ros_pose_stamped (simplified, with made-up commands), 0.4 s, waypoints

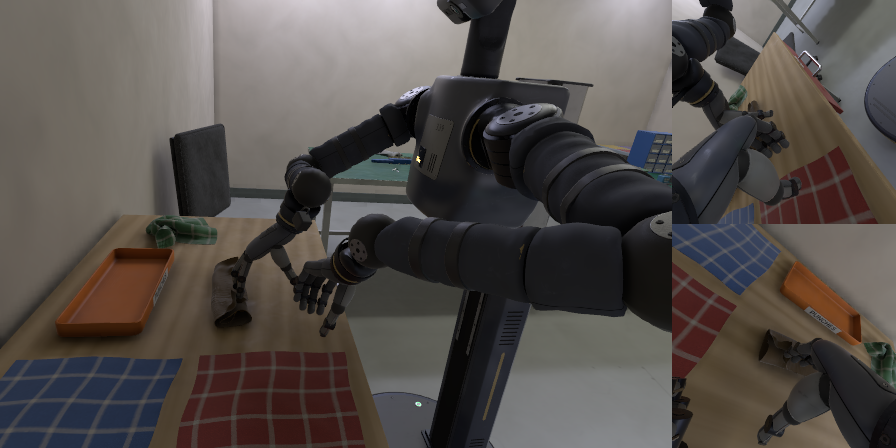R 435 62 860, -17 2 -99, 98 -11 -17, 96, tips 15 -12 123, 21 106 124, 4 106 126, -13 107 121, -28 103 103. L 351 197 883, 26 0 -97, -7 100 -1, 44, tips 15 -17 124, 21 -76 125, 4 -76 125, -13 -76 122, -28 -79 109. Base. Camera 460 771 1279, -19 -91 -36, -98 17 9
right_pose: {position: {x: 0.4354, y: 0.0616, z: 0.8600}, orientation: {x: -0.742, y: -0.665, z: 0.057, w: 0.065}}
right_gripper: {position: 0.0960}
right_thumb: {thumb_x: 0.0148, thumb_y: -0.0118, thumb_z: 0.1229}
right_index: {index_x: 0.0213, index_y: 0.1056, index_z: 0.1239}
right_middle: {middle_x: 0.0038, middle_y: 0.1061, middle_z: 0.1255}
right_ring: {ring_x: -0.0128, ring_y: 0.1070, ring_z: 0.1215}
right_little: {little_x: -0.0278, little_y: 0.1032, little_z: 0.1029}
left_pose: {position: {x: 0.3506, y: 0.1968, z: 0.8828}, orientation: {x: -0.037, y: 0.991, z: -0.003, w: 0.131}}
left_gripper: {position: 0.0439}
left_thumb: {thumb_x: 0.0153, thumb_y: -0.0175, thumb_z: 0.1243}
left_index: {index_x: 0.0208, index_y: -0.0762, index_z: 0.1251}
left_middle: {middle_x: 0.0040, middle_y: -0.0765, middle_z: 0.1251}
left_ring: {ring_x: -0.0127, ring_y: -0.0763, ring_z: 0.1218}
left_little: {little_x: -0.0278, little_y: -0.0786, little_z: 0.1094}
base: {forward: 0.0000, left: 0.0000, turn_left: 0.000}

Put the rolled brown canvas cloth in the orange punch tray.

right_pose: {position: {x: 0.4939, y: -0.0016, z: 0.8723}, orientation: {x: -0.722, y: -0.692, z: -0.001, w: 0.000}}
right_thumb: {thumb_x: 0.0155, thumb_y: -0.0121, thumb_z: 0.1228}
right_index: {index_x: 0.0214, index_y: 0.1057, index_z: 0.1239}
right_middle: {middle_x: 0.0033, middle_y: 0.1063, middle_z: 0.1256}
right_ring: {ring_x: -0.0126, ring_y: 0.1076, ring_z: 0.1213}
right_little: {little_x: -0.0281, little_y: 0.1044, little_z: 0.1017}
left_pose: {position: {x: 0.3506, y: 0.1967, z: 0.8828}, orientation: {x: -0.037, y: 0.991, z: -0.002, w: 0.131}}
left_gripper: {position: 0.0438}
left_thumb: {thumb_x: 0.0155, thumb_y: -0.0176, thumb_z: 0.1243}
left_index: {index_x: 0.0208, index_y: -0.0763, index_z: 0.1251}
left_middle: {middle_x: 0.0040, middle_y: -0.0766, middle_z: 0.1250}
left_ring: {ring_x: -0.0127, ring_y: -0.0763, ring_z: 0.1217}
left_little: {little_x: -0.0280, little_y: -0.0780, little_z: 0.1091}
base: {forward: -0.0001, left: 0.0000, turn_left: 0.000}
